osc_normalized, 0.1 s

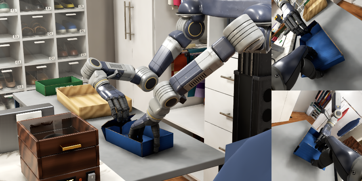R 519 -30 933, -5 27 -96, -18 95 27, 42, tips 15 17 124, 21 73 125, 4 75 125, -13 74 122, -28 76 109. L 503 153 877, -1 3 -100, -24 97 3, 62, tips 15 -9 124, 20 -89 125, 4 -82 125, -13 -81 122, -27 -83 109. Base. Camera 1220 1448 1466, -45 -86 -25, -88 47 -2

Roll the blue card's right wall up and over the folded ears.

[-0.007, 0.046, 0.017, 0.089, 0.018, 0.001, 0.13, 0.000, 0.000, 0.000, 0.000, 0.000, 0.000, 0.000, 0.000, 0.000, 0.000, 0.000, 0.000, 0.003, -0.008, 0.000, 0.000, 0.000, 0.000, 0.000, 0.000, 0.000, 0.01, 0.000, 0.000, 0.000, 0.000, 0.000, 0.000, 0.000, 0.000, 0.000, 0.000, 0.000, 0.000, 0.000, 0.000, 0.000, 0.000, 0.000, 0.000]
